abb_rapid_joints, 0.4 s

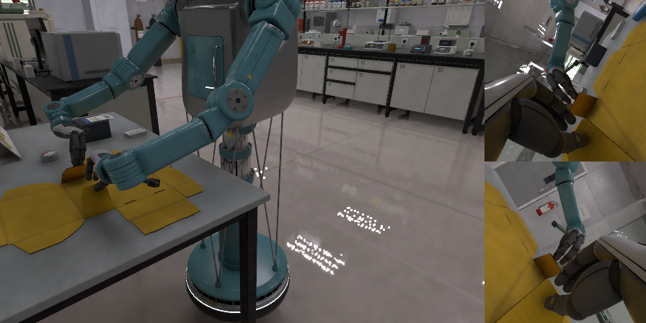R joints 44 16 -33 42 110 -71 -120, 531 -85 871, 25 57 -78, -17 82 54, 17, tips 18 30 125, 21 62 126, 4 62 125. L joints 43 11 -22 41 98 -76 -119, 532 78 872, 25 -58 -78, 18 82 -55, 17, tips 18 -31 125, 21 -62 126, 4 -62 125. Torso joints 383. Base. Camera 720 873 1247, -60 -69 -41, -75 66 -1
T_ROB_R: MoveAbsJ [43.9,15.6,-33.2,41.7,109.6,-71.4,-120.1], vmax, fine, tool0;
T_ROB_R: g_MoveTo 17.3;
T_ROB_R: Set_thumb [18.2,29.8,125.3];
T_ROB_R: Set_index [21.0,61.8,125.8];
T_ROB_R: Set_middle [4.2,62.5,125.5];
T_ROB_L: MoveAbsJ [42.6,11.2,-21.7,40.7,98.1,-75.8,-119.4], vmax, fine, tool0;
T_ROB_L: g_MoveTo 16.5;
T_ROB_L: Set_thumb [17.9,-30.7,125.5];
T_ROB_L: Set_index [21.0,-61.8,125.8];
T_ROB_L: Set_middle [4.3,-62.5,125.5];
Set_torso [382.7];
Set_base [0.0,0.0,0.0];

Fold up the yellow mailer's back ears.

T_ROB_R: MoveAbsJ [46.7,9.1,-32.9,29.3,108.9,-71.0,-127.5], vmax, fine, tool0;
T_ROB_R: g_MoveTo 21.1;
T_ROB_R: Set_thumb [16.1,26.8,125.7];
T_ROB_R: Set_middle [4.2,62.4,125.5];
T_ROB_L: MoveAbsJ [46.8,5.5,-21.6,26.4,97.7,-74.1,-128.2], vmax, fine, tool0;
T_ROB_L: g_MoveTo 22.0;
T_ROB_L: Set_thumb [17.1,-25.4,125.4];
T_ROB_L: Set_middle [4.2,-62.4,125.5];
Set_base [0.0,-0.1,0.0];
